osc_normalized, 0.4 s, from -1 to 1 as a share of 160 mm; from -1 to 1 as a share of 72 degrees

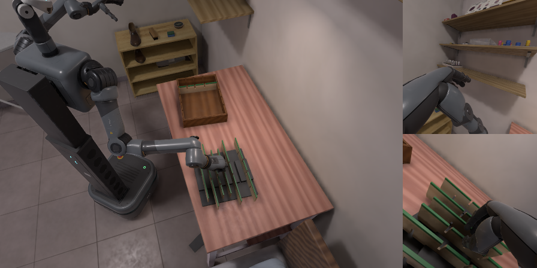R 81 -749 98, 3 -5 -100, 66 -75 6, 14, tips 17 32 123, 25 62 125, 6 62 124, -13 41 67. L 556 65 498, 40 -74 -54, -90 -21 -38, 96, tips 17 13 122, 29 -106 123, 6 -107 125, -18 -107 121. Base. Camera -440 -927 1187, 51 26 -82, 43 -90 -2

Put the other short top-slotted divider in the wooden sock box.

[-0.004, 0.004, -0.125, 0.000, 0.000, 0.000, 0.72, 0.000, 0.000, 0.000, 0.000, 0.000, 0.000, 0.000, 0.000, 0.000, 0.000, 0.000, 0.000, 0.000, 0.000, 0.000, 0.000, 0.000, 0.000, -1.00, 0.000, 0.000, 0.000, 0.000, 0.000, 0.000, 0.000, 0.000, 0.000, 0.000, 0.000, 0.000, 0.000, 0.000, 0.000]
